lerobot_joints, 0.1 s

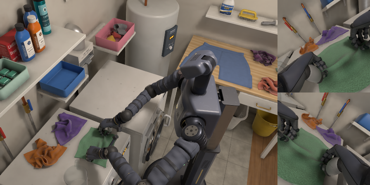R joints 38 17 -63 99 2 -78 72, 550 -1 869, 15 12 -98, 99 -9 14, 4, tips 16 40 122, 21 59 124, 4 60 124, -13 57 122, -28 59 109. L joints 64 49 -91 100 33 -38 63, 580 156 870, 9 -17 -98, -96 26 -14, 2, tips 16 -41 122, 21 -58 125, 4 -58 125, -13 -56 122, -28 -58 110. Torso joints 745. Base. Camera 334 937 2224, 1 -70 -71, -100 -8 6
{"right_j1.pos": 37.7, "right_j2.pos": 16.8, "right_j3.pos": -62.8, "right_j4.pos": 99.3, "right_j5.pos": 1.5, "right_j6.pos": -78.4, "right_j7.pos": 72.3, "right_grip.pos": 4, "right_thumb_x.pos": 16.1, "right_thumb_y.pos": 40.0, "right_thumb_z.pos": 122.4, "right_index_x.pos": 21.2, "right_index_y.pos": 58.6, "right_index_z.pos": 124.4, "right_middle_x.pos": 3.8, "right_middle_y.pos": 59.9, "right_middle_z.pos": 123.9, "right_ring_x.pos": -12.8, "right_ring_y.pos": 57.3, "right_ring_z.pos": 122.3, "right_little_x.pos": -27.5, "right_little_y.pos": 58.7, "right_little_z.pos": 109.3, "left_j1.pos": 63.6, "left_j2.pos": 48.6, "left_j3.pos": -90.6, "left_j4.pos": 99.7, "left_j5.pos": 32.7, "left_j6.pos": -37.7, "left_j7.pos": 63.4, "left_grip.pos": 2, "left_thumb_x.pos": 16.4, "left_thumb_y.pos": -40.9, "left_thumb_z.pos": 122.3, "left_index_x.pos": 20.9, "left_index_y.pos": -58.4, "left_index_z.pos": 124.5, "left_middle_x.pos": 4.2, "left_middle_y.pos": -57.9, "left_middle_z.pos": 124.6, "left_ring_x.pos": -12.8, "left_ring_y.pos": -55.9, "left_ring_z.pos": 122.0, "left_little_x.pos": -27.8, "left_little_y.pos": -57.6, "left_little_z.pos": 109.6, "t1.pos": 745.2, "forward.pos": 0.0, "left.pos": 0.0, "turn_left.pos": 0.0}

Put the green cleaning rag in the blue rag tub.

{"right_j1.pos": 37.9, "right_j2.pos": 17.2, "right_j3.pos": -62.6, "right_j4.pos": 101.5, "right_j5.pos": 0.5, "right_j6.pos": -79.7, "right_j7.pos": 72.3, "right_grip.pos": 0, "right_thumb_x.pos": 16.0, "right_thumb_y.pos": 43.5, "right_thumb_z.pos": 121.1, "right_index_x.pos": 21.0, "right_index_y.pos": 55.3, "right_index_z.pos": 123.3, "right_middle_x.pos": 3.8, "right_middle_y.pos": 59.4, "right_middle_z.pos": 123.6, "right_ring_x.pos": -12.7, "right_ring_y.pos": 55.9, "right_ring_z.pos": 122.0, "right_little_x.pos": -27.5, "right_little_y.pos": 58.4, "right_little_z.pos": 109.3, "left_j1.pos": 63.7, "left_j2.pos": 49.8, "left_j3.pos": -89.4, "left_j4.pos": 101.9, "left_j5.pos": 31.5, "left_j6.pos": -38.3, "left_j7.pos": 64.1, "left_grip.pos": 0, "left_thumb_x.pos": 16.4, "left_thumb_y.pos": -45.2, "left_thumb_z.pos": 121.4, "left_index_x.pos": 20.9, "left_index_y.pos": -54.4, "left_index_z.pos": 123.5, "left_middle_x.pos": 4.3, "left_middle_y.pos": -55.9, "left_middle_z.pos": 123.6, "left_ring_x.pos": -12.8, "left_ring_y.pos": -53.9, "left_ring_z.pos": 122.0, "left_little_x.pos": -27.7, "left_little_y.pos": -57.3, "left_little_z.pos": 109.6, "t1.pos": 745.2, "forward.pos": 0.0, "left.pos": 0.0, "turn_left.pos": 0.0}
